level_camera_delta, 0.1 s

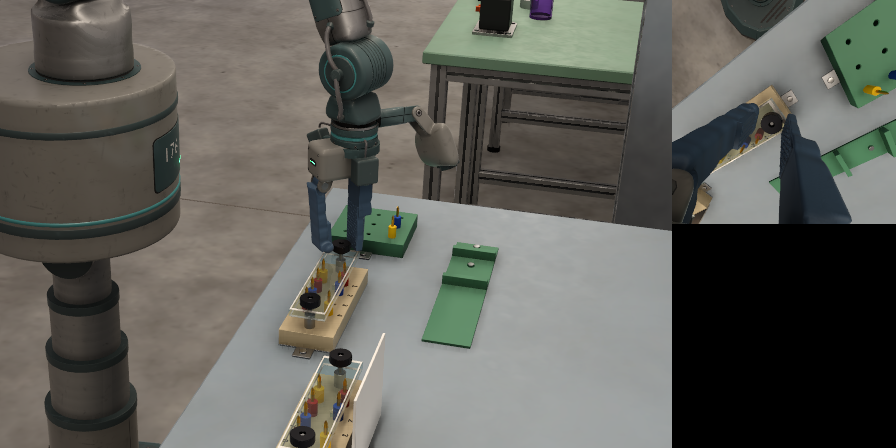R 40 682 1402, 1 100 -1, 90 0 43, 33. Camera 752, 1 43 91, 100 -3 0

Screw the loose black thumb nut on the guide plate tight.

R496500505500444500500
